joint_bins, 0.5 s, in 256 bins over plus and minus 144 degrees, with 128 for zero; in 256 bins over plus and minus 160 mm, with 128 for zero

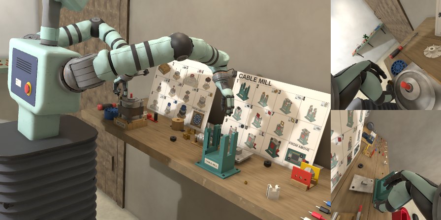R joints 110 62 -119 68 -124 120 -84, 544 -438 176, 0 0 -100, -46 -89 0, 42, tips 13 12 104, 17 66 105, 3 66 105. L joints 114 25 -98 100 -115 126 -38, 384 44 132, 0 0 -100, 10 -100 0, 9, tips 15 -24 91, 15 -55 92, 5 -36 62. Torso joints 253. Base. Camera -532 -1280 612, 64 70 -32, 75 -66 6

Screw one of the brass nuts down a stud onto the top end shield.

128 128 128 128 128 128 128 130 128 128 128 128 128 128 128 128 128 112 133 143 117 138 131 170 28 128 128 128 128 128 128 128 128 128 127 128 128 128
